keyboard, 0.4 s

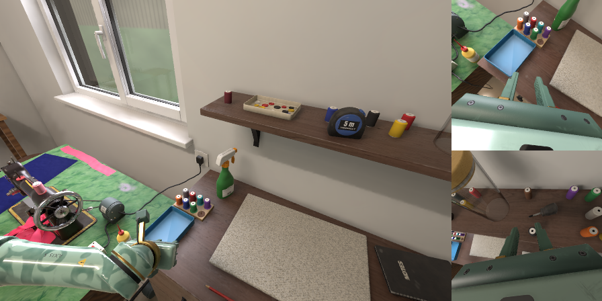R 587 140 214, 13 75 64, 98 1 -22, 34. L -164 529 319, 7 74 67, 99 1 -11, 34. Base. Head 18 34. Camera 1476, 0 56 83, 100 0 0

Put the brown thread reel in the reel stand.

R> d34 f5 w41 q5
